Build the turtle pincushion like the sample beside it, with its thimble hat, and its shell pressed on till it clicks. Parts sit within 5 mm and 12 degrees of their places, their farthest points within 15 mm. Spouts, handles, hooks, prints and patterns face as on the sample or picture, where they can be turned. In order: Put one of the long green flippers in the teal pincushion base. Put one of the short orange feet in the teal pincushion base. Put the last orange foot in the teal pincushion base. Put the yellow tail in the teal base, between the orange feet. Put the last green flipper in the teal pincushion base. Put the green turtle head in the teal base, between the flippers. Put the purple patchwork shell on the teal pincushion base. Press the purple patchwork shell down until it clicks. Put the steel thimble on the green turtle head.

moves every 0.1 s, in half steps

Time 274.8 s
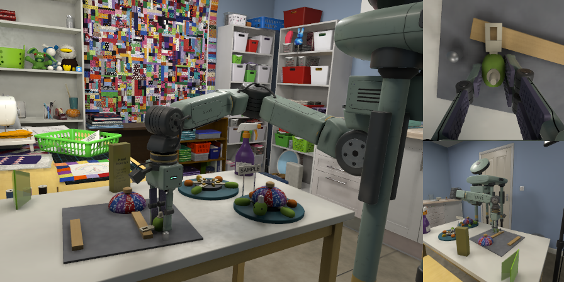C510 R475583437500600500434500575028e533511505

R501474502500502500496
R504448507500506500500
R512440524500518500500
R522450539500530500500
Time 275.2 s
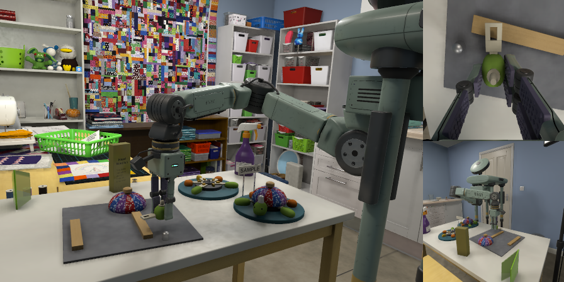C510 R476576438500600500437500578027e536507506

R526464548500536500500e543492537
R528476550500538500500e539514541
R526486551499540498500e540508537
R526488551502538499500e543492530
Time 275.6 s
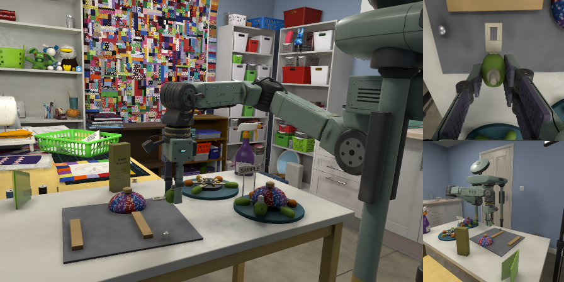C510 R482569449500600500462500593027e545506514

R526486551502538499500e547488529
R526486548500538500500e543504530
R526486548500538500500e542518533
R526486551500538500500e544512529
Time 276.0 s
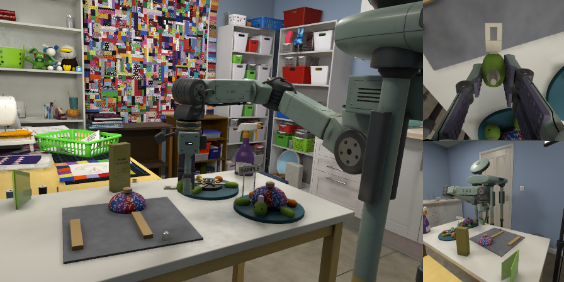C510 R488566459500600500490500599027e555507521

R526486551502538499500
R526486551502538499500
R526486548499538498500
R526486551499538498500
